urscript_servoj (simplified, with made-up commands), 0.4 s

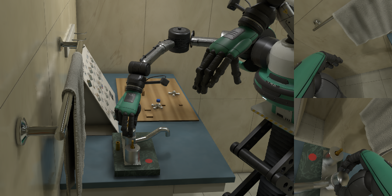R joints 100 45 -98 84 96 -46 -8, 619 -143 104, -1 -1 -100, 71 70 -1, 26, tips 15 26 124, 24 67 125, 6 68 125, -9 40 61, -20 39 55. L joints 99 40 -45 93 62 -108 37, 560 206 402, 0 0 -100, -100 0 0, 96, tips 15 12 123, 21 -106 124, 4 -106 125, -13 -107 122, -28 -104 102. Torso joints 212. Base. Camera 1053 779 669, -43 -81 -39, -89 45 5
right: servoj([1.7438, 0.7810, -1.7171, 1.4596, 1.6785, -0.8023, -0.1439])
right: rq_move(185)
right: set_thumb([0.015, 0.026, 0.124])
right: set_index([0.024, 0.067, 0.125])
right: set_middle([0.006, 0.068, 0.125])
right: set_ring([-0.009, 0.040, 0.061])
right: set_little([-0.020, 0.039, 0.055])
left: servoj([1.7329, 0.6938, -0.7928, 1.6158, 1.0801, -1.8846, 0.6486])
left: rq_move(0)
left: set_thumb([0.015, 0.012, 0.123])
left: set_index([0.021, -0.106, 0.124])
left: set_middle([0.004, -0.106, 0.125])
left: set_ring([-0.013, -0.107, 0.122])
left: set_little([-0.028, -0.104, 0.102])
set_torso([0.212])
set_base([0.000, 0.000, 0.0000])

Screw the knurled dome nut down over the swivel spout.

right: servoj([1.8397, 0.7357, -1.8387, 1.6430, 1.0847, -0.9740, 1.0219])
right: rq_move(224)
right: set_thumb([0.016, 0.040, 0.121])
right: set_index([0.023, 0.061, 0.124])
right: set_middle([0.006, 0.061, 0.123])
right: set_ring([-0.009, 0.041, 0.058])
right: set_little([-0.021, 0.039, 0.053])
left: servoj([1.7323, 0.6949, -0.7927, 1.6172, 1.0800, -1.8844, 0.6488])
set_base([0.000, 0.000, -0.0004])
